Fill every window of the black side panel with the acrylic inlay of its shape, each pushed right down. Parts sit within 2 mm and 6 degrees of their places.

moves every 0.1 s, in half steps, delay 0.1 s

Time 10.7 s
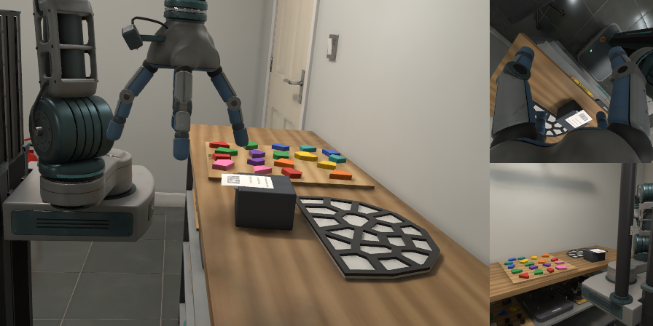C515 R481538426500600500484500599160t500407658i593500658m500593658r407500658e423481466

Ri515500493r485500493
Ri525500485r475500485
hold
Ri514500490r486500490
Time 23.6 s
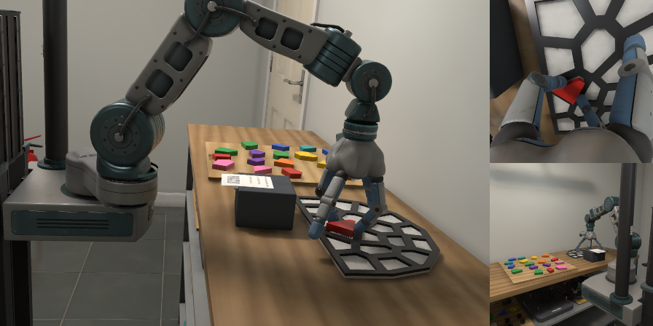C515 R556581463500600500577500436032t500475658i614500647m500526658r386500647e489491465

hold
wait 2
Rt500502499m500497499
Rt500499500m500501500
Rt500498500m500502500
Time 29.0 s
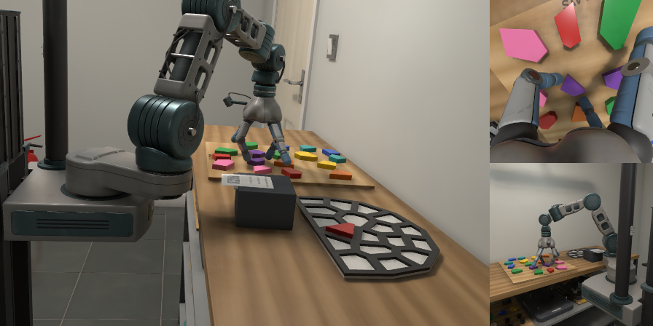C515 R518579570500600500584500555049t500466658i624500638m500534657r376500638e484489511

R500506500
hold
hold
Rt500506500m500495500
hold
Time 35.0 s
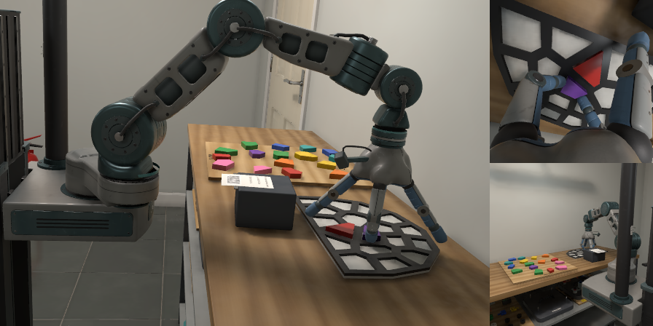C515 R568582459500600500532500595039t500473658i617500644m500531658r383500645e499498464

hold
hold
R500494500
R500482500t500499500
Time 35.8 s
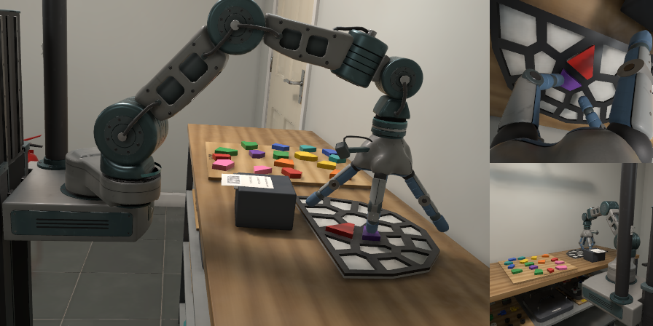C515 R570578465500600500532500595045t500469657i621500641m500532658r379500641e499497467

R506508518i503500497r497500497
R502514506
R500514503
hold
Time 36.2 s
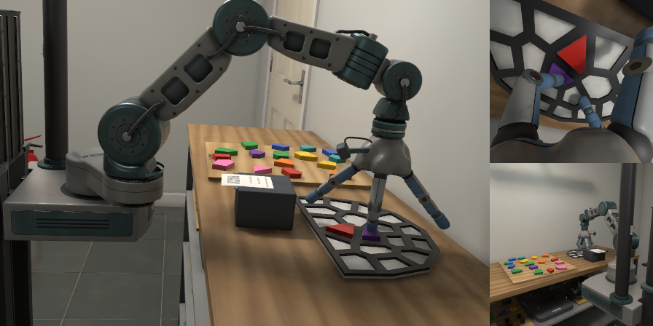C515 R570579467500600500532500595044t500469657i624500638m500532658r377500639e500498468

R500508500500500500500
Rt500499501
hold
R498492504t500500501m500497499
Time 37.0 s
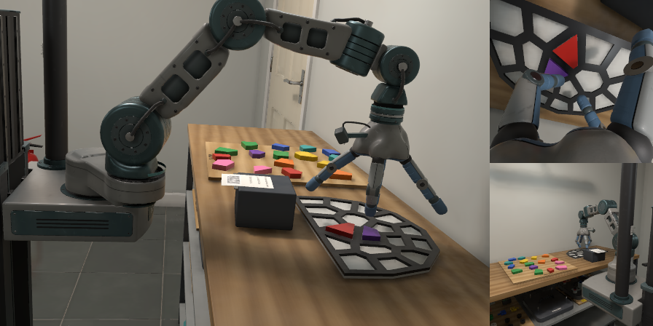C515 R569570475500600500533500595038t500471657i619500642m500528657r379500641e497494472

R473480615500504500500t500502500i501500499m500498500r499500499e482488540
R473494622501504502500t500500501i504500497m500500501r497500497
R475498623501504502500t500501500i499500501m500498500r501500500
R474500626500504500500t500501500i502500498m500499500r499500499
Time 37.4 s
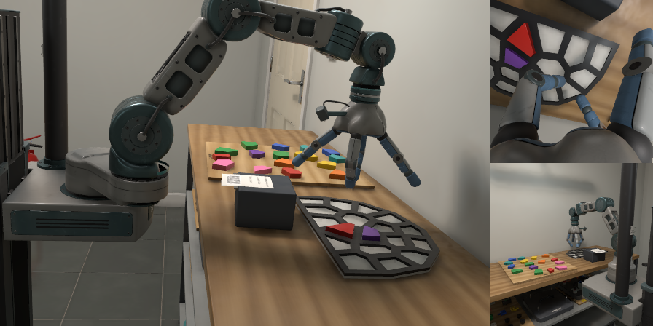C515 R563568501500600500536500593036t500472657i622500640m500526657r377500639e494492482

R471500626500504500500t500501500i502500498m500501500r498500499
R472500623503504500500
R473500622503504500500
R473500625500504500500
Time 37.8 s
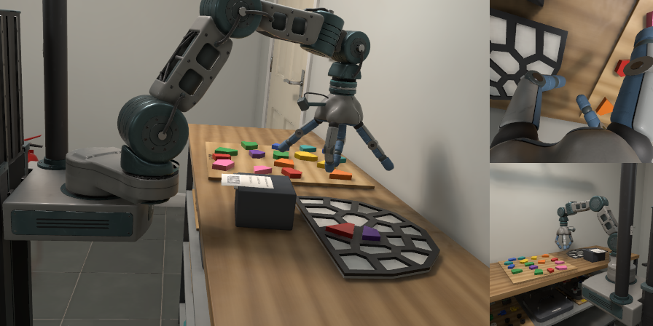C515 R558568524500600500538500592035t500473657i624500638m500527657r376500638e494491490

R473500625500506500500
R473500625501506502500e512516562
R473500622501504502500
R473500622500504500500
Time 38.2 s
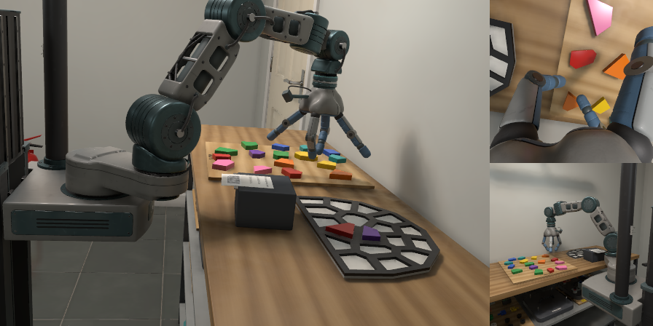C515 R551568555500600500543501590036t500473657i624500638m500527657r376500638e497494508

R473500625502506499500
R473502625
R473500622502504499500
R473500625500504500500
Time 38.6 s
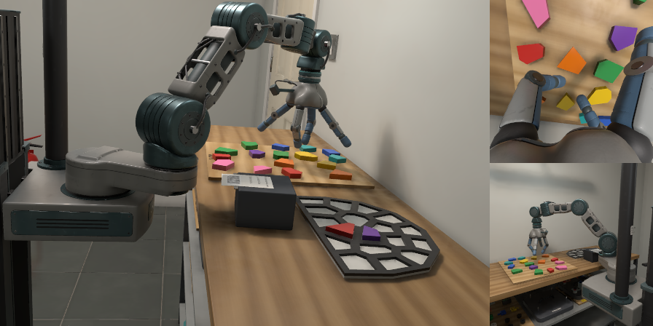C515 R545568582500600500546500589036t500473657i624500638m500527657r376500638e499498526

R472500623500504500500e507534596
R474502619502504499500e504540593
R475502613502504499500
R478510601
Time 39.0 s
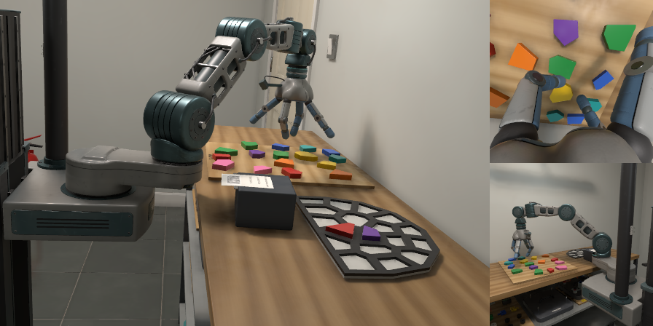C515 R540568605500600500549500587036t500473657i624500638m500527657r376500638e500504542

R483526583
R489536554502502499500
R494538526
R499530508
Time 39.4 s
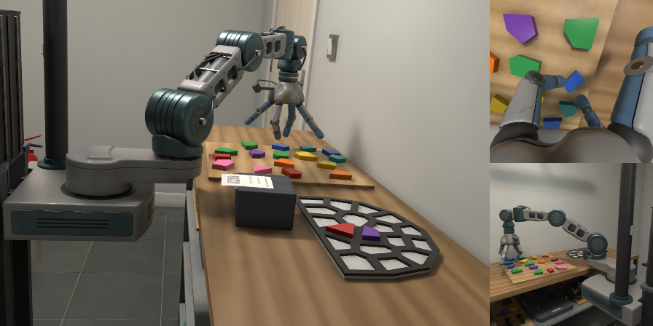C515 R536575620500600500550500587036t500473657i624500638m500527657r376500638e499512559

R500514500
hold
R500500500
hold
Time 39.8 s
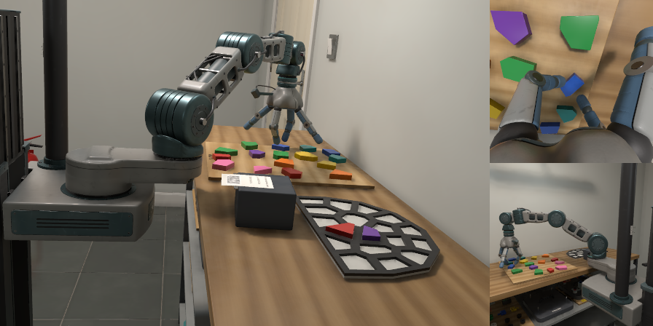C515 R536577621500600500550500587036t500473657i624500638m500527657r376500638e499512558

R500504500
R500510500
R500514500
R500516500
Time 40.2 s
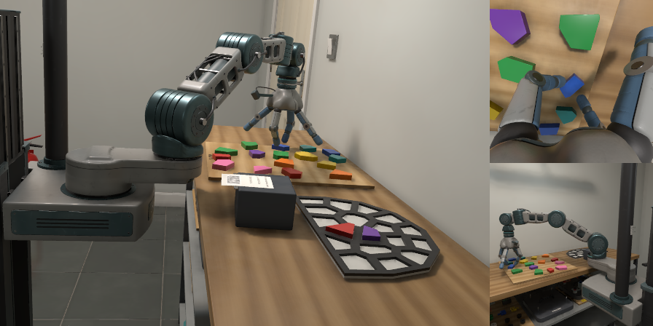C515 R536579621500600500550500587036t500473657i624500638m500527657r376500638e499513558

R499514498
R502508499
R502504499
hold
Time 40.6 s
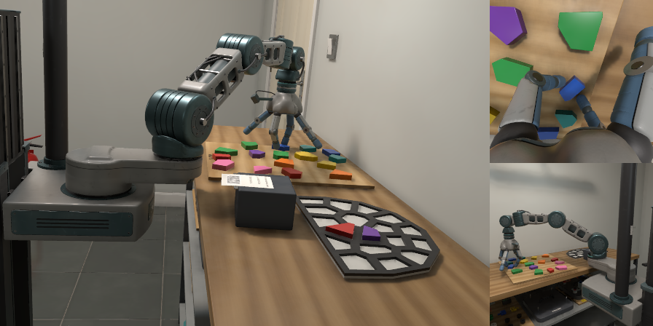C515 R536581621500600500550500587036t500473657i624500638m500527657r376500638e500513558

hold
Rt500505500m500496500
hold
Rt500505500m500496500
Rt500505500m500496500
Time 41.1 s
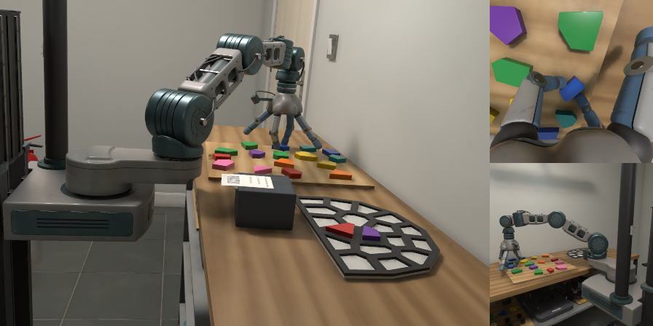C515 R536581621500600500550500587030t500476657i624500638m500525657r376500638e500513558

Rm500496500
Rt500502499i499500501m500497499r501500501
Ri495500504m500496498r503500503
Ri494500505r504500504
Ri494500505m500497498r504500504
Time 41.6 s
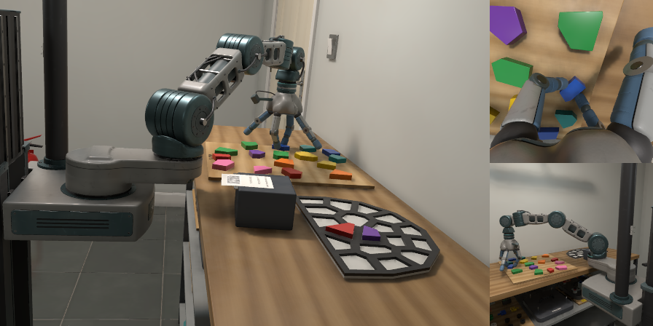C515 R536581621500600500550500587026t500479658i621500640m500523657r377500639e500513558

Ri496500504r503500503
Ri496500504
R500496500
R499474498t500503499i500500499r501500501
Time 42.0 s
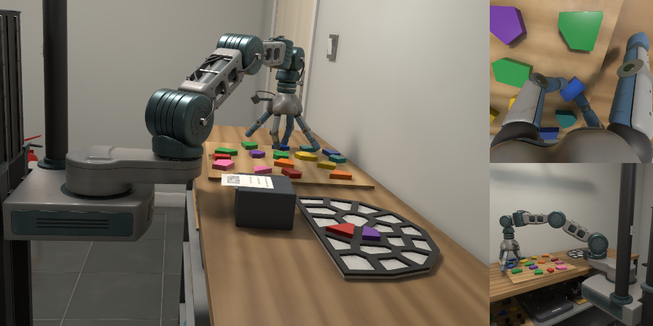C515 R536581621500600500550500587026t500479657i616500645m500523657r381500643e500513558

R501452492500502500500
R512442465500506500500
R523444432500510500500
R533464398500514500500
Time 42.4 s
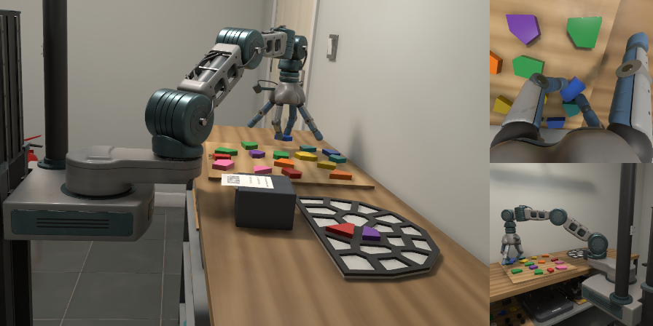C515 R539570613500600500553500585026t500479657i617500645m500524657r382500643e500507552

R539484382498518501500
R541496375498522501500
R540500373500524500500
R540500373500524500500
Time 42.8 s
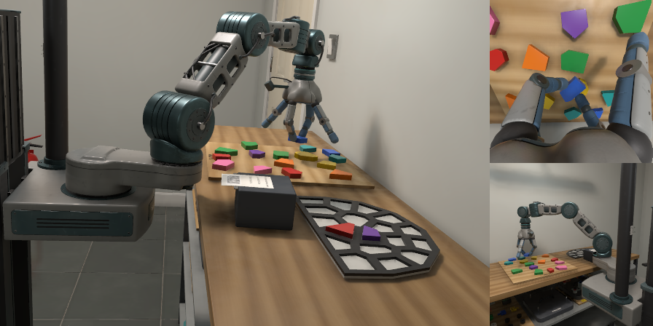C515 R548568587501600500566499575026t500479657i617500644m500524657r382500643e501499531

R540498373500526503500
R541500375500528503500
R543500374500528500500
R542500372500530500500e503494424
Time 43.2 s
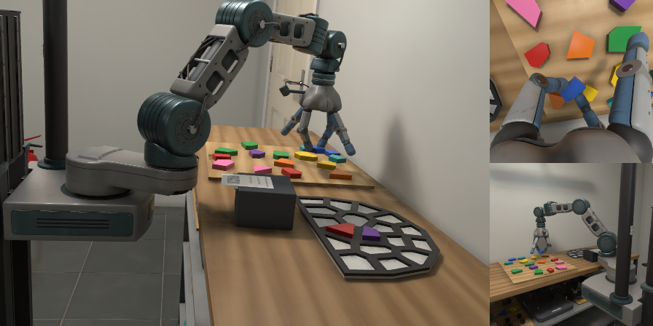C515 R555568563500600500578500562026t500479657i617500644m500524657r382500643e501495518

R541498375498530501500
R540500373498530501500
R540500376499530498500
R541498375499530498500
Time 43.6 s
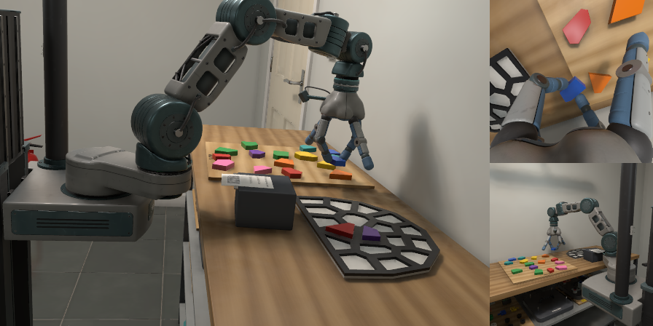C515 R564568535500600500590500543026t500479657i617500644m500524657r382500643e502494503

R540498373500530500500
R541500375500530500500
R541500375498528501500
R541500375498526501500e521520451
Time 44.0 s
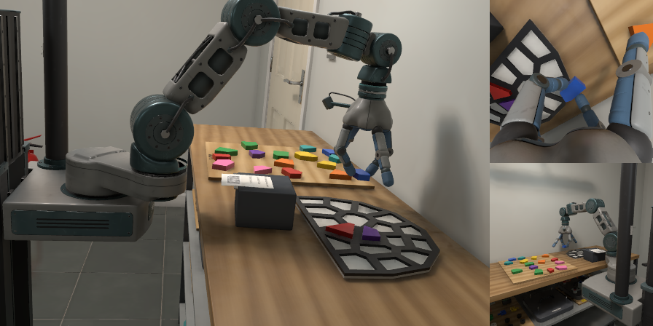C515 R573567508500600500598500522026t500479657i617500644m500524657r382500643e503494491

R541502375499526498500e525524448
R540500373499524498500
R540500376500522500500
R540504383500520500500
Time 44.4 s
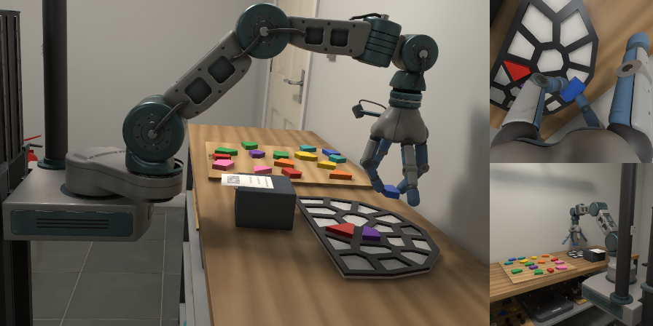C515 R582567481500600500600500503026t500479657i617500644m500524657r382500643e509499480

R537510390499518498500
R529524413499514498500
R522538438499510498500
R513542466499506498500
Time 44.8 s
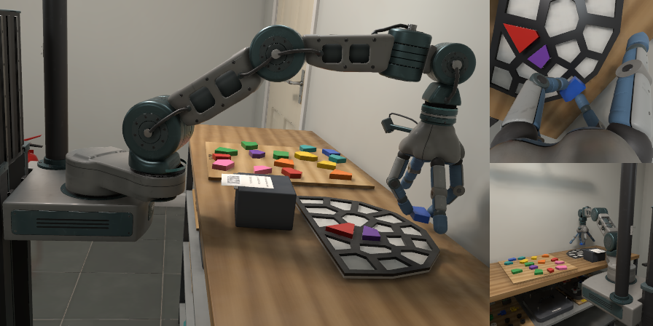C515 R589571459500600501600500491026t500479657i617500644m500524657r382500643e517507471

R506536488
R502520499
hold
hold
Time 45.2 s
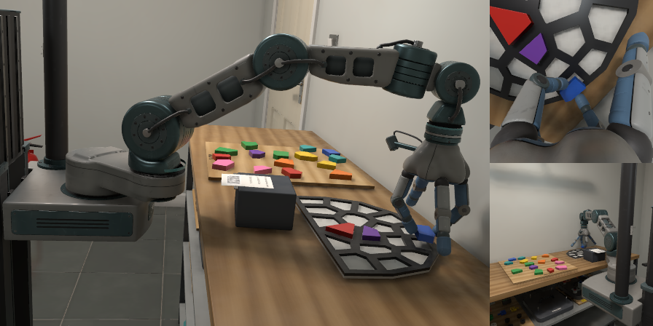C515 R590578456500600500599500489026t500479657i617500644m500524657r382500643e519511469

hold
R500500500
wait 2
R500506500
R500512500
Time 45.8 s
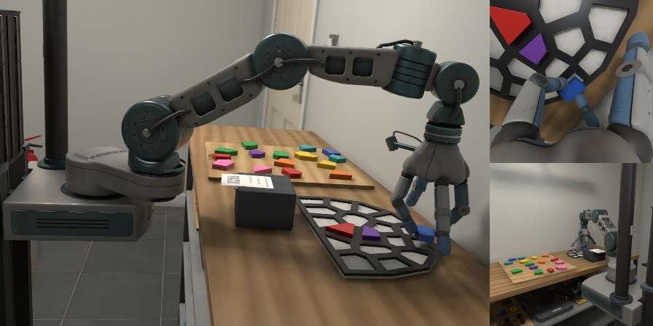C515 R590578456500600500599500489026t500479657i617500644m500524657r382500643e519510469

R500514500
R498512501
R498512501
R500510500
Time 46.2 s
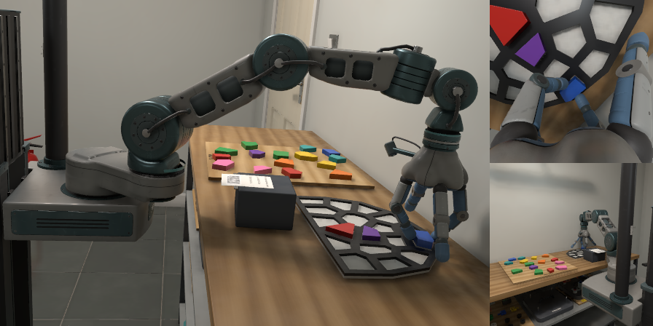C515 R590581456500600500599500489026t500479657i617500644m500524657r382500643e519511469

hold
hold
hold
Rt500501500m500498500
Rt500499500m500499500
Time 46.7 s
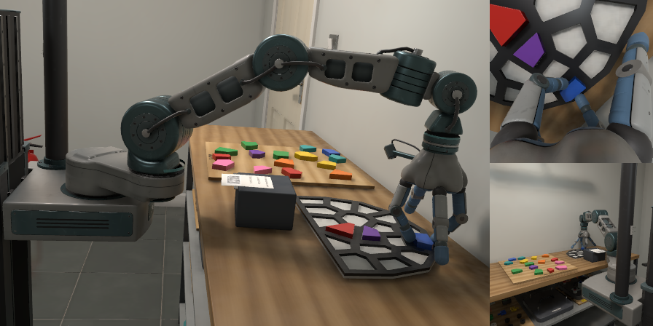C515 R590582456500600500599500489026t500479657i617500644m500524657r382500643e519511468

Rt500498500m500502500
Rt500498500
hold
Rm500499500
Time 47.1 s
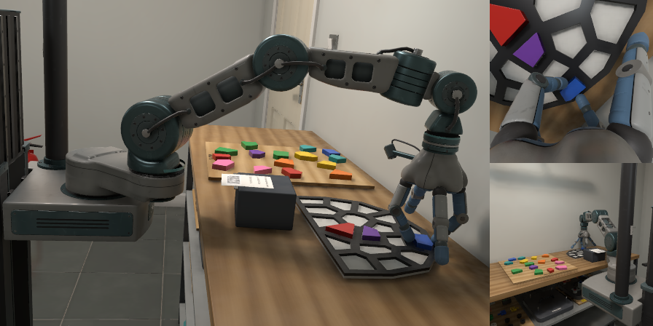C515 R590582456500600500599500489029t500477657i617500644m500526657r382500643e519511468

R500494500
R500482500t500499500
R490476500t500497500i503500498r498500498
R472484502i505500496m500501500r496500497e473476492
R467492501i506500495r496500496
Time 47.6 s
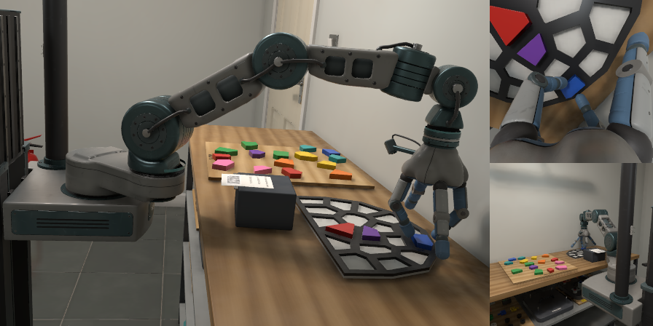C515 R589578456500600500599500489030t500475657i618500643m500524657r381500643e516508468

R474500501r496500497
R488508504i503500497
R494516502
R499514498r499500499
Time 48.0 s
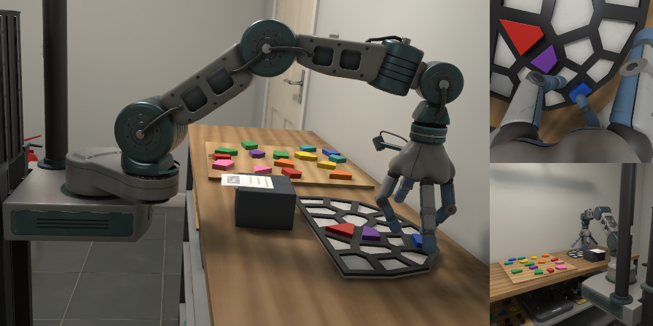C515 R584579457500600500599500489032t500474657i623500639m500525657r377500639e513505467

hold
Rm500501501
hold
hold
R495478506500498503500t500488500m500516501
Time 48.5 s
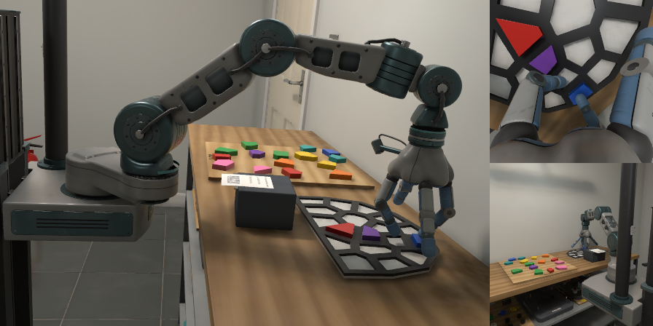C515 R584580457501600500599499489031t500474657i624500639m500524657r376500638e513505467

R491452519500494503500t500485500m500522501
R479438549500488500500m500516500
R465448581500482500500m500505500
R452468605501476502500t500498500
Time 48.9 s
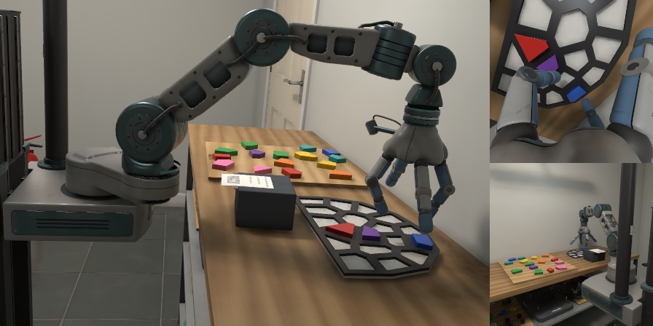C515 R580569466501600500600499498064t500460657i624500639m500543658r376500638e508499472

R447486616501472502500m500498500
R446496617501470502500
R447500619500468500500e461478535
R448500620500466500500
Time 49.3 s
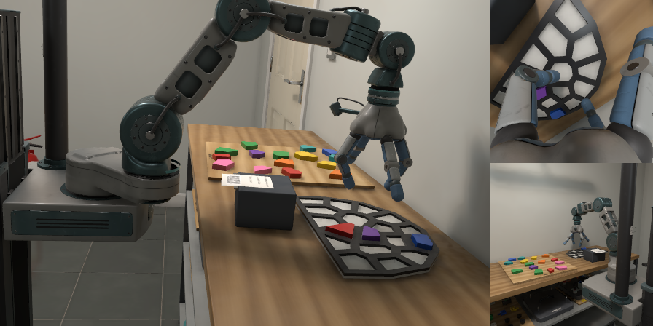C515 R568567492501600500598499520063t500459657i624500639m500541658r376500638e497491481

R447500619501464502500
R447500619501460502500
R447500619501460502500
R447498619501460502500
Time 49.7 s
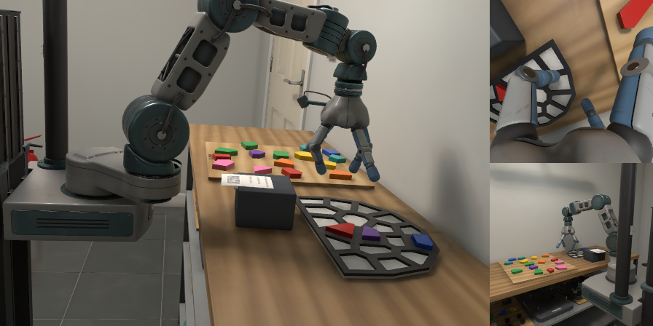C515 R557567518501600500588500547063t500459657i624500639m500541658r376500638e491488489

R447500619501460502500
R447500619501458502500
R447500619500458500500
R447500619500460500500
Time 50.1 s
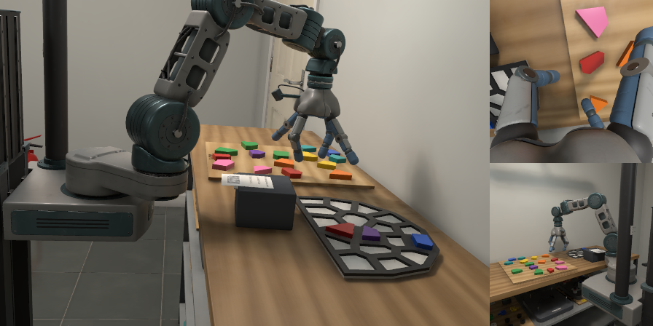C515 R545567543500600500569500572063t500459657i624500639m500541658r376500638e489487500

R447500619500460500500e500512556
R447500619501460502500
R446500617501462502500
R448500620500464500500
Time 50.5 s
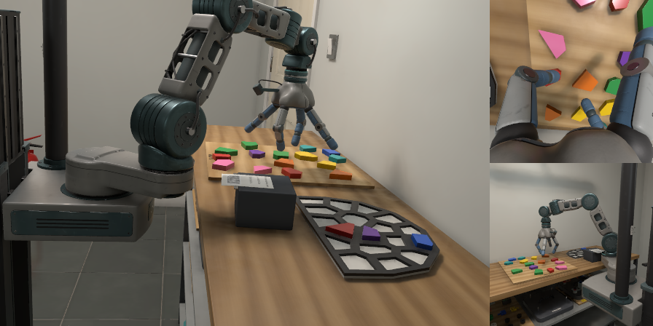C515 R533567569500600500545500589063t500459657i624500639m500541658r376500638e489490513

R447500619500464500500
R448500617503466500500
R448502617503470500500
R448502613500474500500
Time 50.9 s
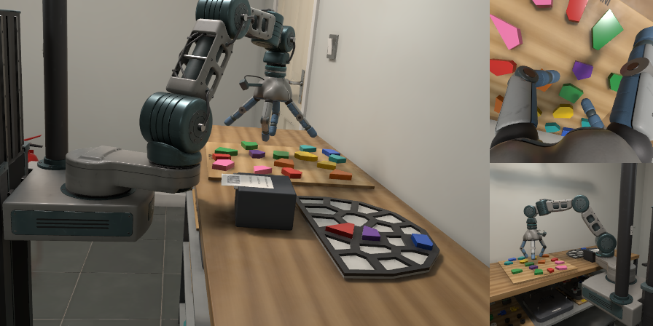C515 R523567592500600500524500597063t500459657i624500639m500541658r376500638e489492527

R452506605500476500500
R461520587502482499500
R470532565502486499500
R483538539502492499500e498524531
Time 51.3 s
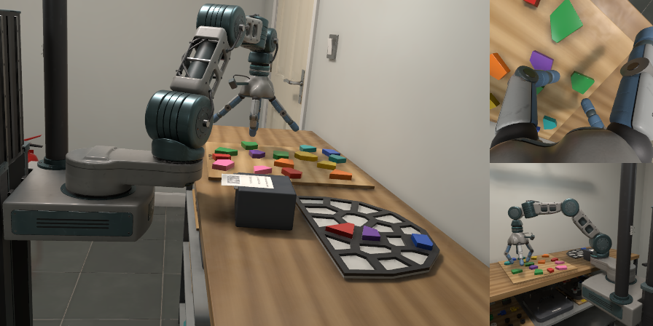C515 R513571614500600499507501600063t500459657i624500639m500541658r376500638e487499548

R494538516502496499500e502522513
R498524501e502512503
R500508500e500498500
Re500496500
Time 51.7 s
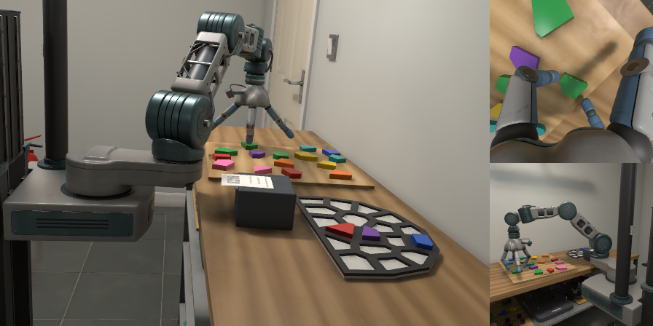C515 R512577617500600500505500600063t500459657i624500639m500541658r376500638e487501549

hold
R500502497
R500508500
R500514500500498500500
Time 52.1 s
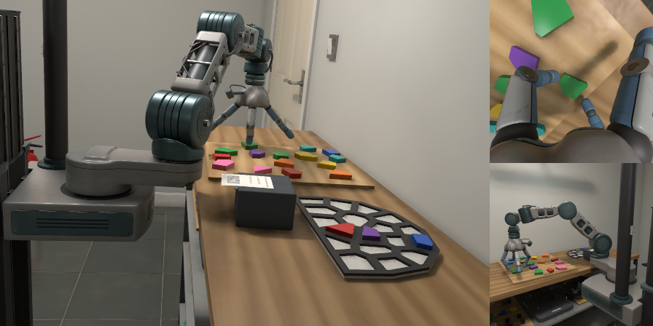C515 R512577617500600500505500600063t500459657i624500639m500541658r376500638e488501549

R500516500
R499514498
R500510500
R500506500
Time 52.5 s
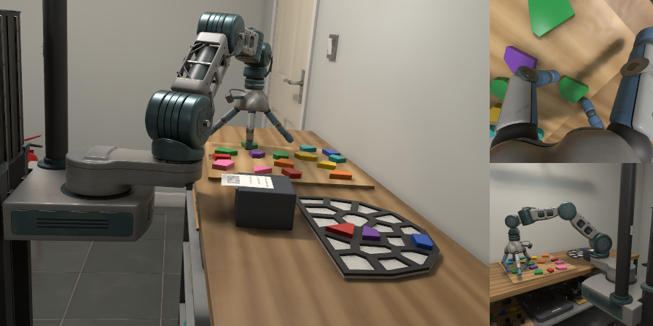C515 R512580616500600500504500600063t500459657i624500639m500541658r376500638e488502550

hold
hold
Rt500505500m500494500
hold
Rt500505500m500494500
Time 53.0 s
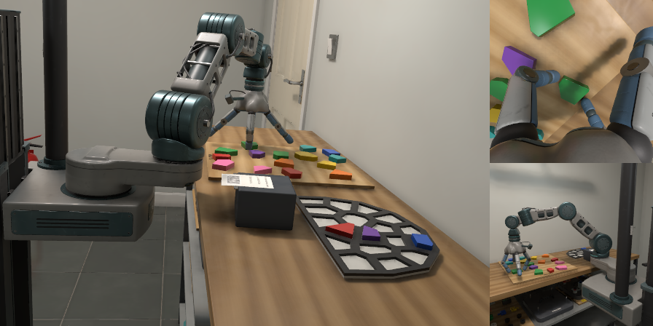C515 R512581616500600500504500600058t500462657i624500639m500538658r376500638e488502550

Rt500505500m500495500
Rt500502499m500496498
Rt500502499i498500502m500495498r503500502
Ri496500503r504500503
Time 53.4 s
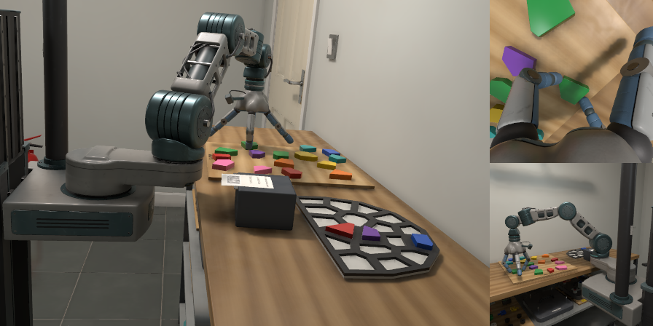C515 R512581616500600500504500600052t500464657i623500639m500535657r377500639e488502550

Rt500504499i496500504m500495499r505500504
Ri496500503r505500504
Ri495500504
Rr504500504
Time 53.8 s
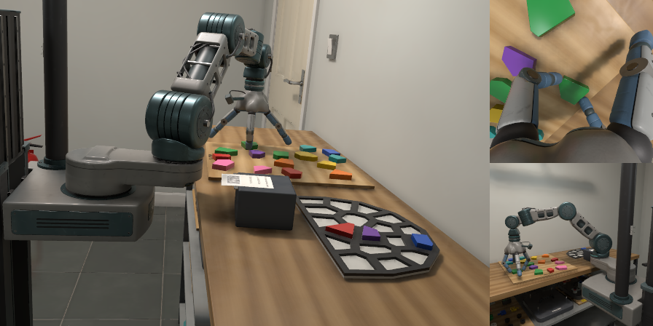C515 R512581616500600500504500600052t500465657i618500643m500535658r383500643e488502550

R500496500i496500503r504500503
R500476500
R502456496501502502500
R515446472500508500500
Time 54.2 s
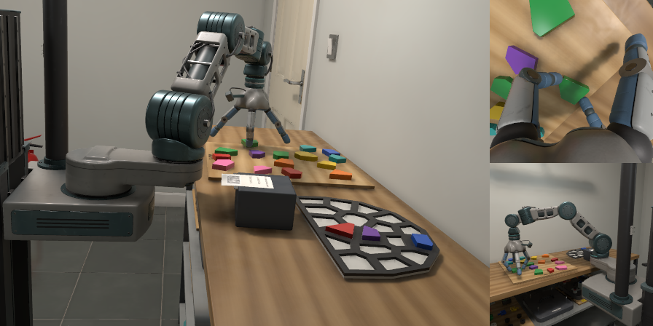C515 R512576616500600500505500600052t500465657i614500646m500535658r387500647e488501549

R533448442500514500500
R546464413500518500500
R556484396498522501500
R560496391498526501500
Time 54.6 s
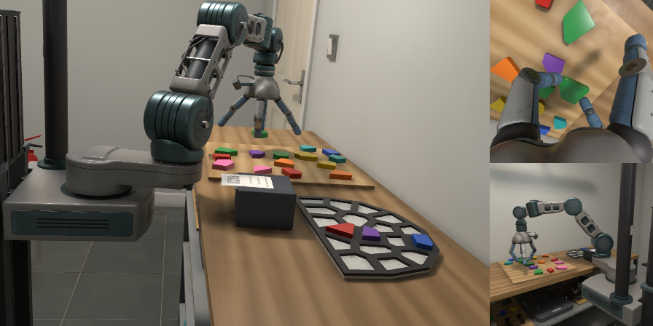C515 R520568602500600500515500599052t500465657i614500646m500535658r387500647e489496539

R560500391500528500500
R559500390500530500500
R559500390498532501500e508490428
R561500388498534501500e510498431
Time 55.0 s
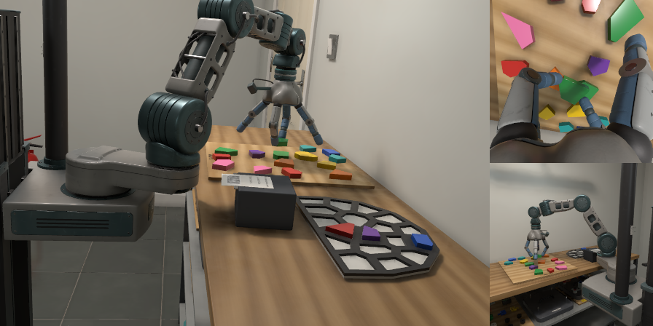C515 R534568576500600500539500592052t500465657i614500646m500535658r387500647e492491519

R561498388500536500500
R559498390500536500500
R560500391498536501500
R560500391497536500500
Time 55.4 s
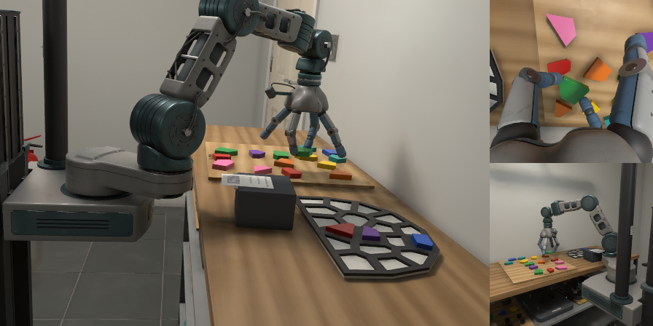C515 R547568552499600500562500578052t500465657i614500646m500535658r387500647e494490505

R560500391499536498500
R560500391500536500500
R562500390500536500500
R560500391499534498500
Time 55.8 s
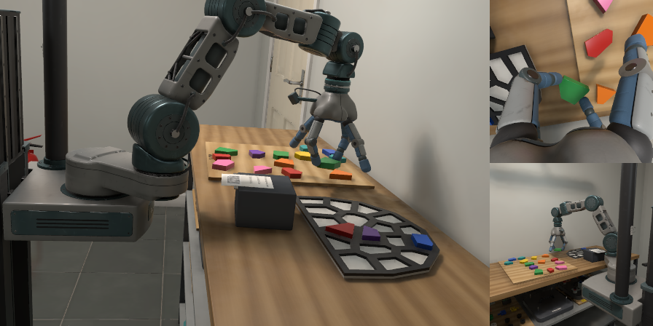C515 R559568531499600500579500561052t500465657i614500646m500535658r387500647e496490498

R557500391499532498500
R559500390500530500500
R560500391500528500500
R556502399499524498500e536528465
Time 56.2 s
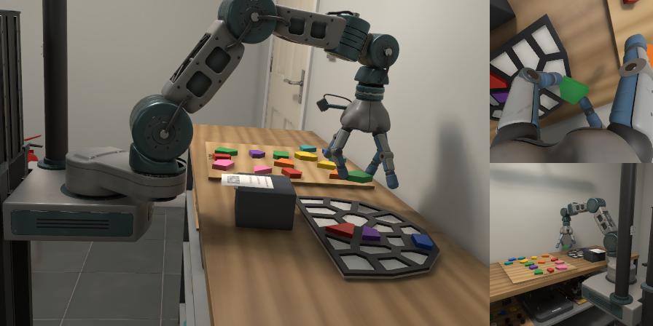C515 R574568504499600501592500538052t500465657i614500646m500535658r387500647e504494488

R550508408499520498500
R540522425499516498500
R531536446499512498500
R516540474
